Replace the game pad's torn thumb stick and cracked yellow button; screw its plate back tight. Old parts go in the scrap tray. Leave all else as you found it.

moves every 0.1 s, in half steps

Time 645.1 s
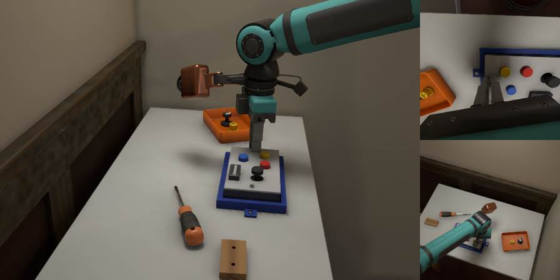C525 R525608476500600500505500400007

R501498498500636500500
R501498498500636500500
R501498498500634500500
R501498498501634498500
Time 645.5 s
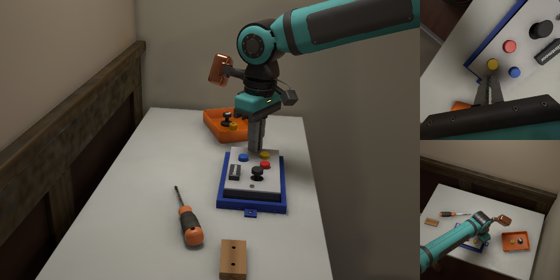C525 R525608476500600500430499429007

R501498498501634498500
R501498498501636498500
R501498498501636498500
R501498498500636500500
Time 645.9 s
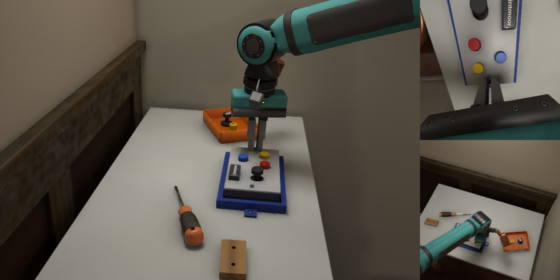C525 R525608476500600500400500504007

R501498498500634500500
R501498498500634500500
R501498498500636500500
R501498498498636499500
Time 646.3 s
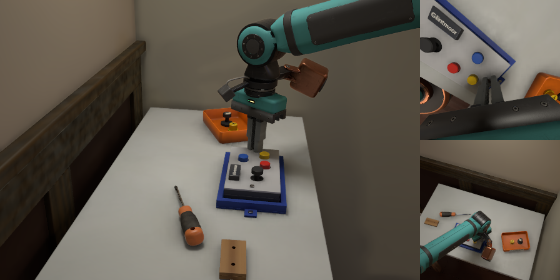C525 R525608476500600500435499576007

R501496498498632499500
R501498498500612500500
R501498498500586500500
R501498498500550500500
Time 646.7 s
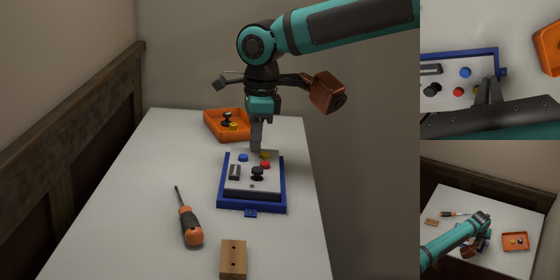C525 R525608476500600501501499600007

hold
hold
hold
R501496498500500500510
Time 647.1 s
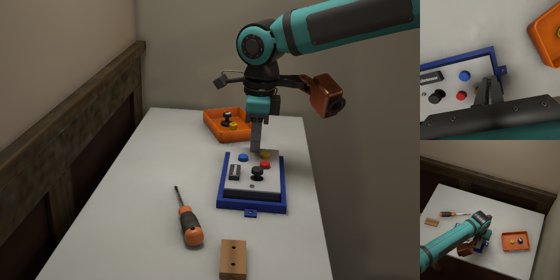C525 R525608476500600500511500599007

hold
hold
hold
R501498498500496500500
R501498498500476500500
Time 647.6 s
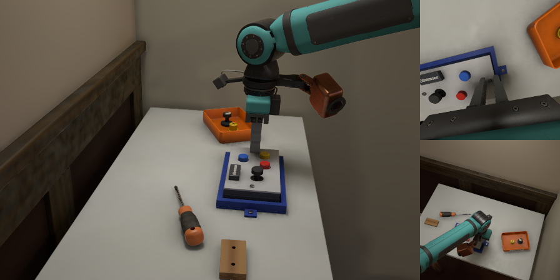C525 R525608476500600500510500599017

R501498498500450500500
R503498499500416500500
R503498499500388500500
R501498498500370500500
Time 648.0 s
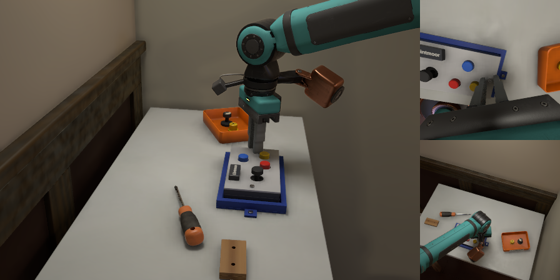C525 R525608476500600500459500591017

R501498498500366500500
R501496498500364500500
R501496498500364500500
R501496498502364501500
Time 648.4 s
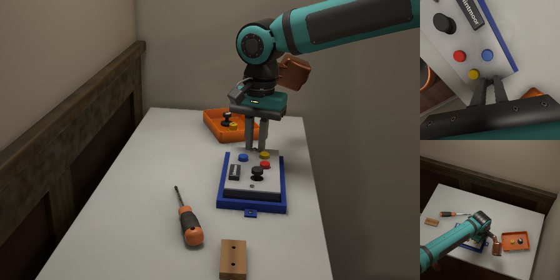C525 R525608476501600499405501530017

R501498498502366501500
R501498498501366503500
R501498498499364502500
R501498498499364502500
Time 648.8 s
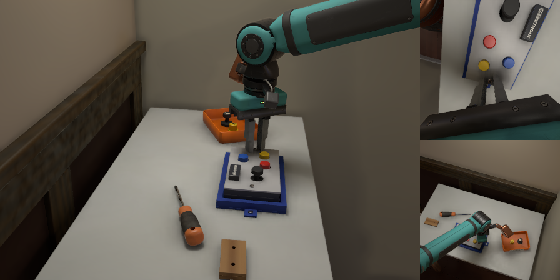C525 R525608476500600500413500450017

R503498499502364501500
R501496498502366501500
R501496498502366501500
R501496498499366502500
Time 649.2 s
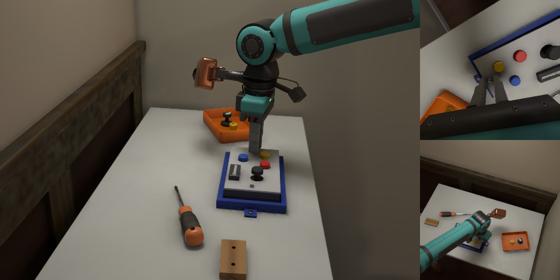C525 R525608476500600501478501402017

R503498499499364502500
R503498499497364501500
R501498498500364500500
R501498498500366500500
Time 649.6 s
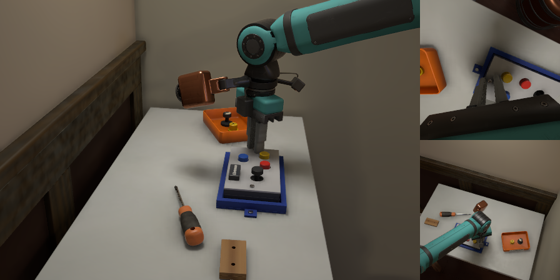C525 R525608476500600500558500418017

R501498498500366500500
R501496498498364499500
R501496498498364499500
R501498498498364499500
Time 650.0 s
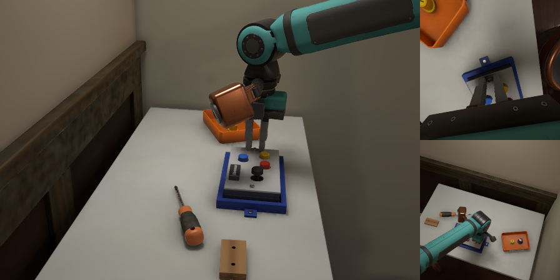C525 R525608476500600500599500488017

R501498498500370500500
R500498500500388500500
R500496500500414500500
R501498498500450500500
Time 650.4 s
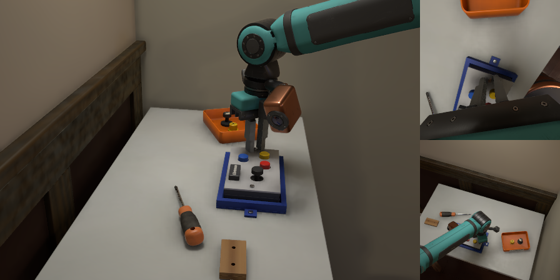C525 R525608476500600500586500551017

R501498498501478498500
hold
hold
hold
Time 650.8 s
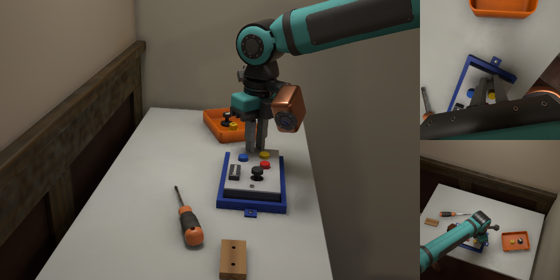C525 R525608476500600500583500555017

R503498499500500500483
hold
hold
hold
R501498498500504500500
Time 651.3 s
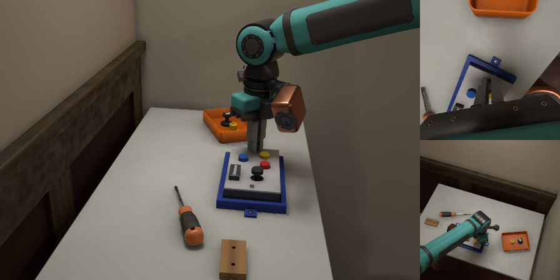C525 R525608476500600500583500555007

R501498498500524500500
R501498498500550500500
R501498498500586500500
R501498498500612500500
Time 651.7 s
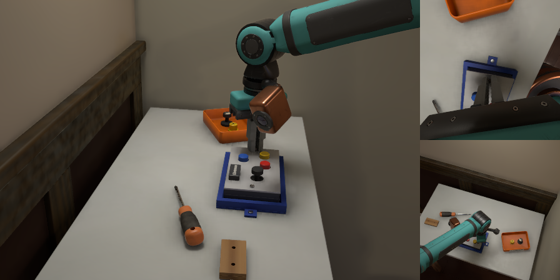C525 R525608476501600500597499524007

R501498498500628500500
R501498498500634500500
R501498498502634501500
R501498498502636501500
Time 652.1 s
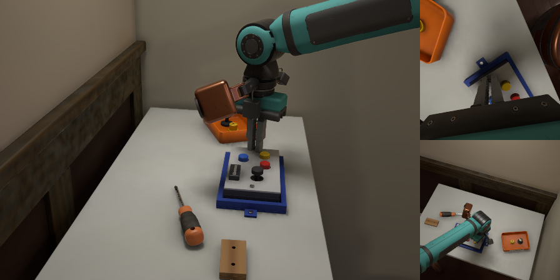C525 R525608476500600500584500445007

R501498498502636501500
R501498498502636501500
R501498498502634501500
R501498498502634501500
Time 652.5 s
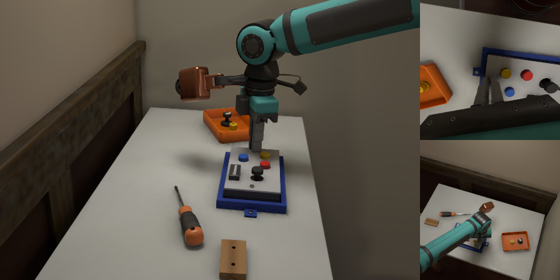C525 R525608476500600500516500401007

R501498498500636500500
R501498498500636500500
R501498498500636500500
R501498498501634498500
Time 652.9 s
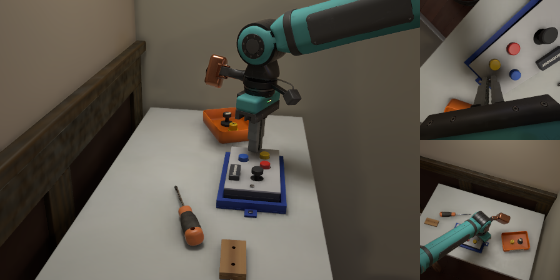C525 R525608476500600500437499422007

R501498498501634498500
R501498498501634498500
R501498498501636498500
R501498498500636500500
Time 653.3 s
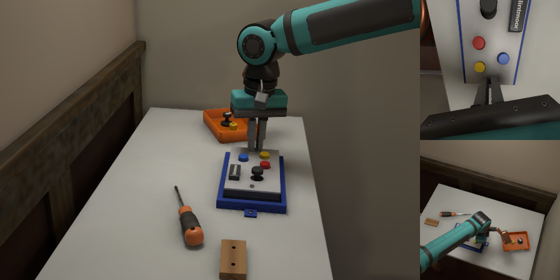C525 R525608476500600500400500493007

R502498497500636500500
R502498497500636500500
R501498498500636500500
R501498498498634499500
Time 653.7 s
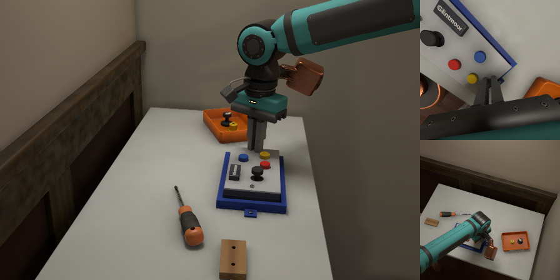C525 R525608476500600500428499570007

R501498498498634499500
R501498498498630499500
R501496498500612500500
R501496498500586500500
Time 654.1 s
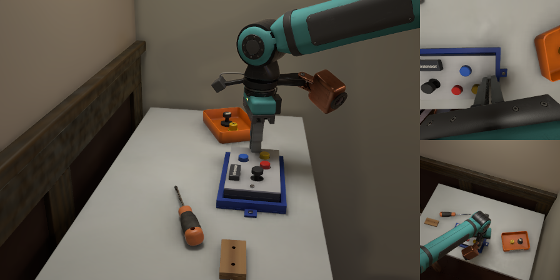C525 R525608476500600501495499600007

R501496498500552500500
hold
hold
hold
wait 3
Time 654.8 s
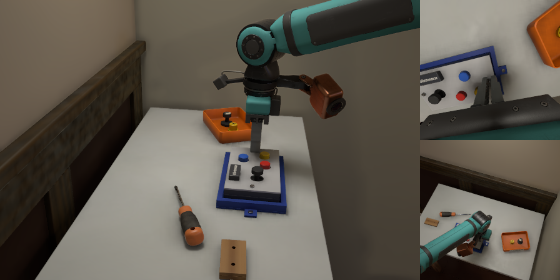C525 R525608476500600500511499599007

hold
hold
R501496498500500500510
hold
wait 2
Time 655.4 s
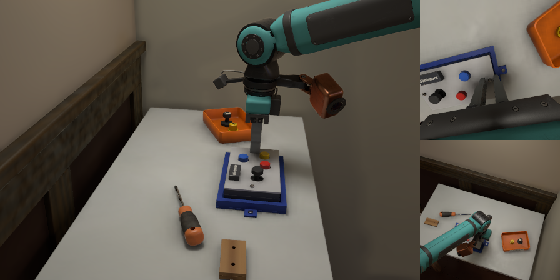C525 R525608476500600500511500599017

R501498498500488500500
R503496499500466500500
R503496499500432500500
R501496498500400500500
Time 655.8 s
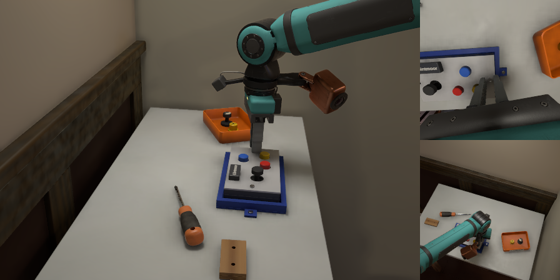C525 R525608476500600500486500599017

R501498498500376500500
R501498498500366500500
R501498498500364500500
R501498498500364500500
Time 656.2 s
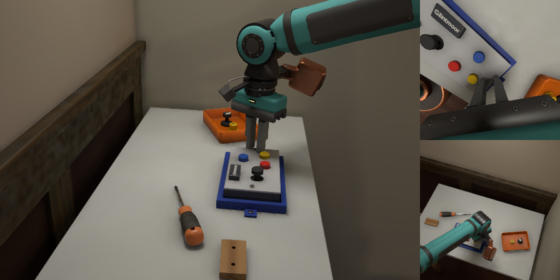C525 R525608476500600500419500558017

R501498498502366501500
R501498498502366501500
R501496498502366501500
R501496498500364500500
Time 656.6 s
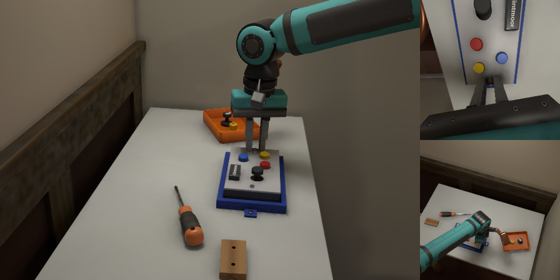C525 R525608476500600500402500480017

R500496500500364500500
R501498498499364502500
R501498498499364502500
R503498499499364502500
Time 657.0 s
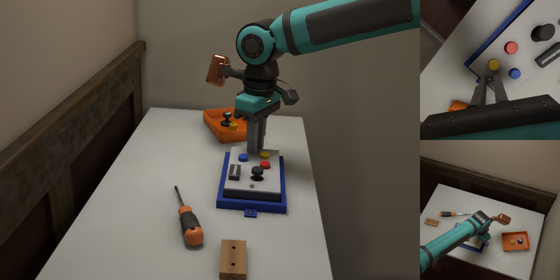C525 R525608476501600500450500414017

R503496499499366502500
R501496498499366502500
R501498498499366502500
R501498498499364502500
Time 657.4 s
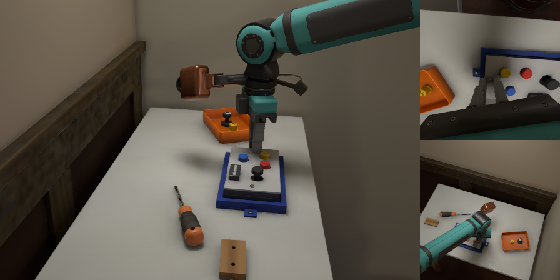C525 R525608476500600500530500405017

R501498498500364500500
R501496498500364500500
R501496498500366500500
R502498501500366500500
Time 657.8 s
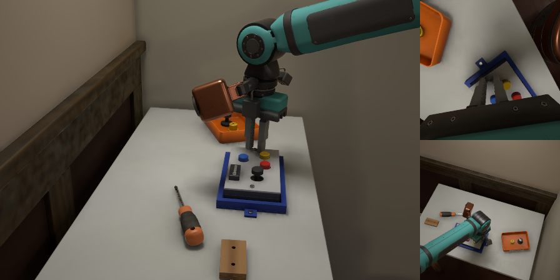C525 R525608476500600500591500458017

R503498499498366499500
R501498498498364499500
R501496498498376499500
R501496498500398500500
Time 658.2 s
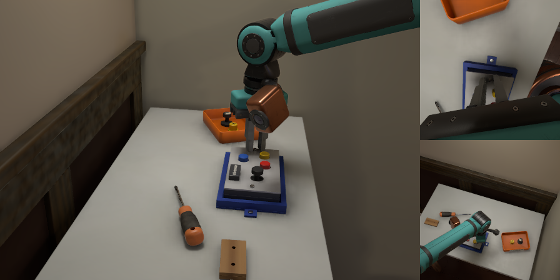C525 R525608476500600500593500536017

R501498498500432500500
R501498498
hold
hold
R501498498500500500500
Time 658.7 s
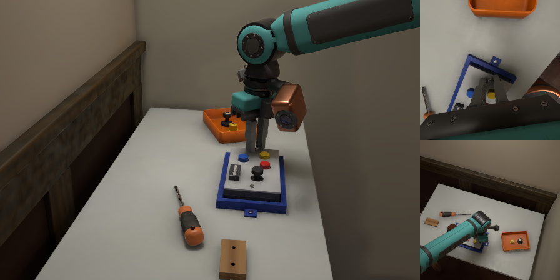C525 R525608476500600500583500555017

hold
R501498498500500500483
hold
hold
hold
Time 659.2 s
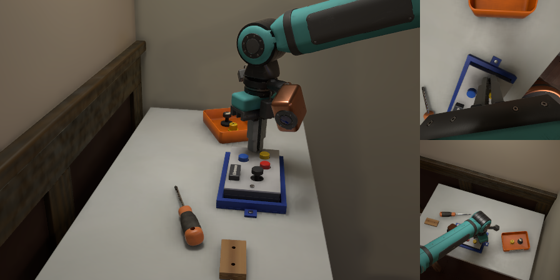C525 R525608476500600500583500555007

R501496498500512500500
R501496498500534500500
R501496498500568500500
R501496498500600500500
